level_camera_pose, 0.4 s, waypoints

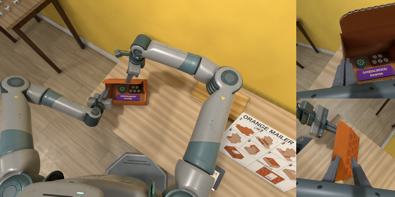R -135 781 441, -34 94 2, 4 -1 100, 37. L -284 925 427, 5 57 82, 100 1 -7, 2. Base. Camera 1042, -4 93 37, 100 4 0
R466695360466594502504499600037 L429731357505557582600501493002 B500500500

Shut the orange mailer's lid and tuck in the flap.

R466709358466594499504502600068 L429731357506558581600501492000
